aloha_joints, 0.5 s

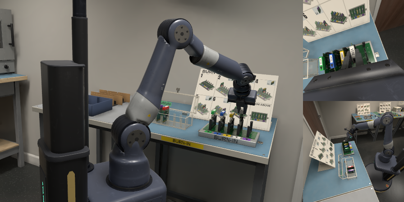R joints 9 28 81 34 45 -58, 626 1 130, 53 31 -79, 51 -86 0, 13. Torso joints 417. Base. Camera -360 -769 431, 53 82 -23, 84 -54 4
[0.154, 0.494, 1.416, 0.590, 0.783, -1.014, 0.12, 0.417, 0.000, 0.000, 0.000]

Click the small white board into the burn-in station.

[0.152, 0.542, 1.465, 0.651, 0.706, -1.095, 0.00, 0.416, 0.000, 0.000, 0.001]
